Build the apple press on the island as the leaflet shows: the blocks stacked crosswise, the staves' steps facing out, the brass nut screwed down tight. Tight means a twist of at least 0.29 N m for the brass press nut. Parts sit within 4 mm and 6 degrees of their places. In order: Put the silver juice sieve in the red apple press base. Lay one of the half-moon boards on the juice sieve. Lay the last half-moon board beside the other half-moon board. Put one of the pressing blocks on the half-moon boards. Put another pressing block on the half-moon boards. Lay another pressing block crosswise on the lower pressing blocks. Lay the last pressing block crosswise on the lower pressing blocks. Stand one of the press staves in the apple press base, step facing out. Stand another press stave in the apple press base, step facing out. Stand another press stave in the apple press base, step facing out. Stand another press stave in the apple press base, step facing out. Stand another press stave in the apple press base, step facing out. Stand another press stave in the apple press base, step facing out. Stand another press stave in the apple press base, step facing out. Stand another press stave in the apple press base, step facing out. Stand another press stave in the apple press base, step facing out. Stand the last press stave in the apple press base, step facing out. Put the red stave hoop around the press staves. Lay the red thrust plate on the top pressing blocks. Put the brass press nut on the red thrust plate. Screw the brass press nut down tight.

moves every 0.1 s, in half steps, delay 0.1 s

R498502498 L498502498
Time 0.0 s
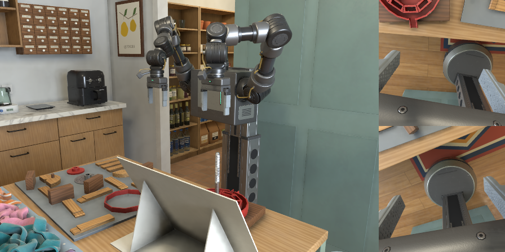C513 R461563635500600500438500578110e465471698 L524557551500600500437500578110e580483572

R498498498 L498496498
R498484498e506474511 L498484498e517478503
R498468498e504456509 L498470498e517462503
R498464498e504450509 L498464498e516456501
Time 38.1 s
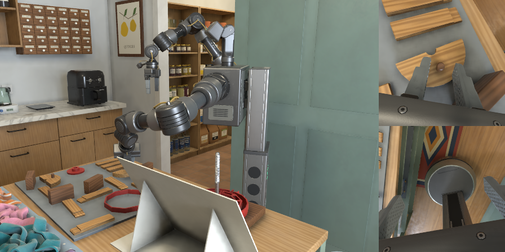C513 R449556696500600500528500596110e503463730 L429625601487574566598500519031e484556519

L496536513502500500500
L496528511
L495522507
L495514505
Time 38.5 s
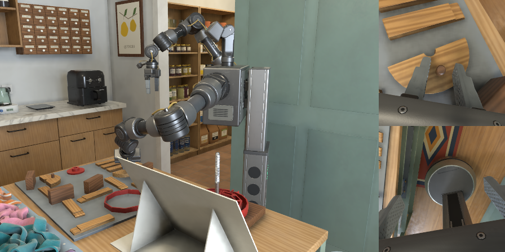C513 R449556696500600500528500596110e503463730 L429630603488574566598500519031e483561520

hold
L496506503
hold
L496504501500500500468
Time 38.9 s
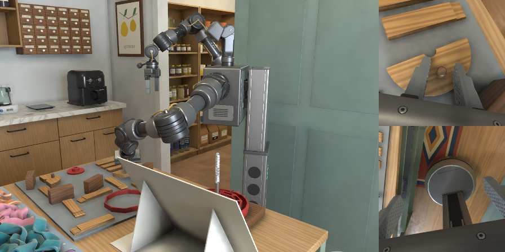C513 R449556696500600500528500596110e503463730 L429632604487574566598500519031e483563521

hold
hold
hold
hold
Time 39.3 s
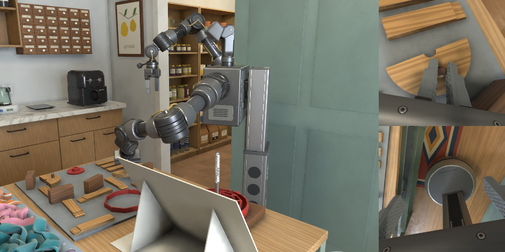C513 R449556696500600500528500596110e503463730 L429632604487574566598500519012e483563521

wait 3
L498498500
L498494500
L498484498
L498474498
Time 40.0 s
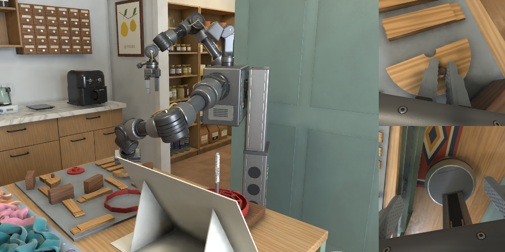C513 R449556696500600500528500596110e503463730 L429631604487574566598500519012e483562521

L501458494498502500500
L504446491498504500500
L511434482496506501500
L519428472496510501500
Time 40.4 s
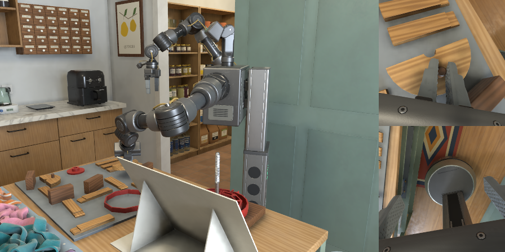C513 R449556696500600500528500596110e503463730 L430621602488575565598501517012e483557519

L530428457494516501500
L540432445492522502500
L550440433490526502500
L556446423490528502500
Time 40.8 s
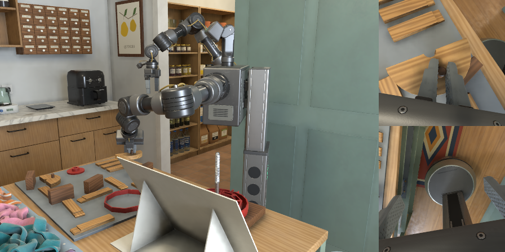C513 R449556696500600500528500596110e503463730 L437607593494578563600503506012e489542516

L561454416490532500500
L564460412490534500500
L565462407490536500500
L567462405492536500500
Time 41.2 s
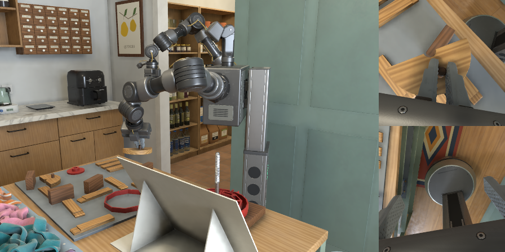C513 R449556696500600500528500596110e503463730 L450597577506582557599504485012e498520515

L567462409494536499500
L567460407493536497500
L567460407493536497500
L567460407495536497500
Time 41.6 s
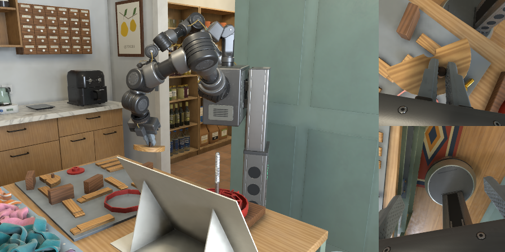C513 R449556696500600500528500596110e503463730 L464589559519584550592502461012e506501519

L569460407497536496500
L567462407499536494500
L567460405499536494500
L567460405501536494500
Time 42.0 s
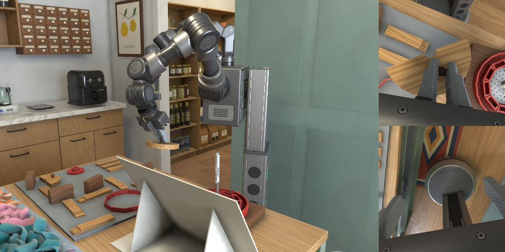C513 R449556696500600500528500596110e503463730 L478581541532584543580500440012e507486528

L567460407501536494500
L569460407503536493500
L569462405504536491500
L567470407504536491500
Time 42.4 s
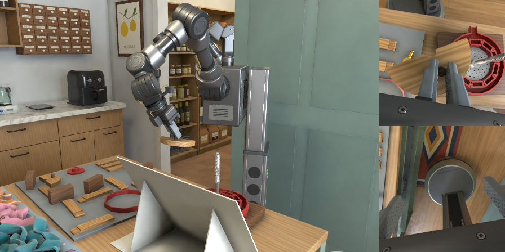C513 R449556696500600500528500596110e503463730 L491572523544582535564498423012e499476539

L563488410504534491500
L559506417504530491500
L552530426504526491500
L546552436505522493500
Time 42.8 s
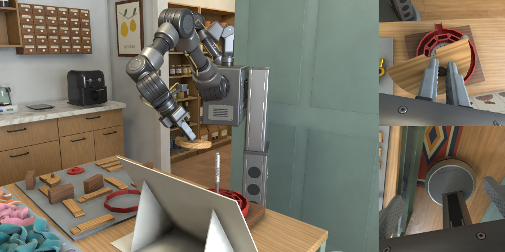C513 R449556696500600500528500596110e503463730 L503570507555579528546498411012e487478543

L538578445505520493500
L530596455503516495500
L524608467503512495500
L520610476501510496500
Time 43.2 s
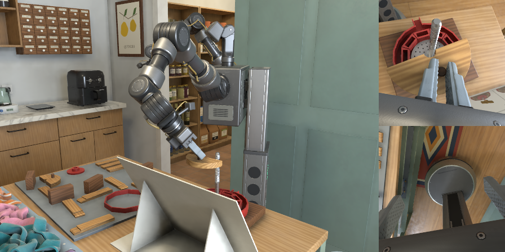C513 R449556696500600500528500596110e503463730 L511588497562575523535500406012e483493532

L518606488502508498500
L516596499
L514582507500502500500
L513566514
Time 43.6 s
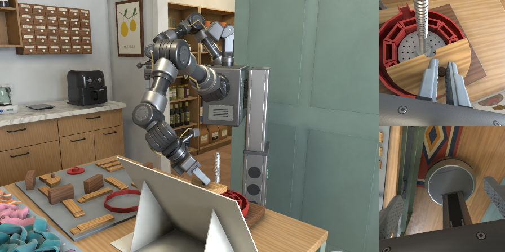C513 R449556696500600500528500596110e503463730 L515605495563574522532501405012e483504526

L511548516
L509534516
L507520513
L504514509
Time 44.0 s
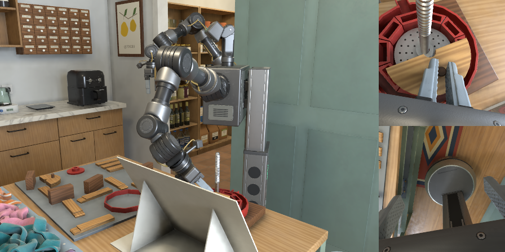C513 R449556696500600500528500596110e503463730 L517613498564574521531500405012e485509523

hold
hold
L496502501
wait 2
L498502500
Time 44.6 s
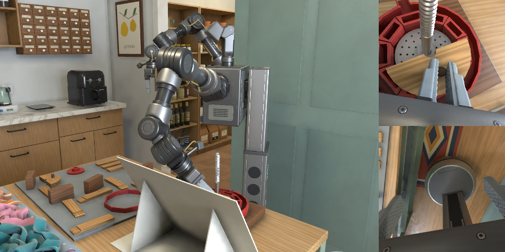C513 R449556696500600500528500596110e503463730 L518614499564574521531500405012e486510522

L498504502
L501508504
L504512507
L504514509
L506514509
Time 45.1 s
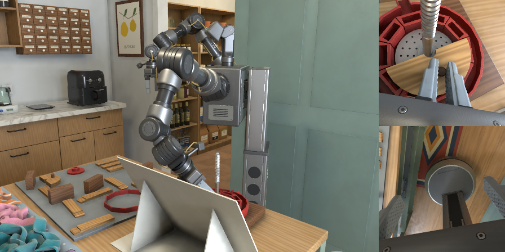C513 R449556696500600500528500596110e503463730 L519616500563574521531501405012e486510522

L504514507
L503514505500502498500
L501512504
L498510502
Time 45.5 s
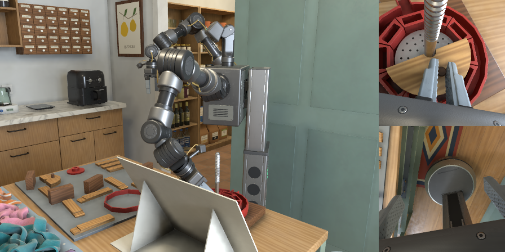C513 R449556696500600500528500596110e503463730 L520618502564574521531500405012e487512521

L498508500
hold
hold
L498506498500500500512
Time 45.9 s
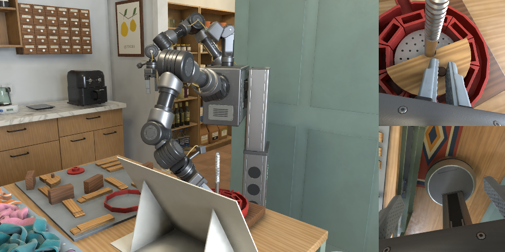C513 R449556696500600500528500596110e503463730 L520619502564574521531500405012e487512521

hold
hold
hold
hold
hold
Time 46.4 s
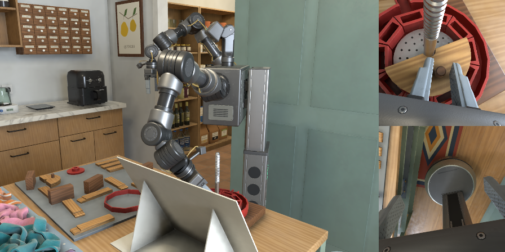C513 R449556696500600500528500596110e503463730 L520619502564574521531500405024e487513521

L496498501
L494496499
L494490499
L491486498
L489476496
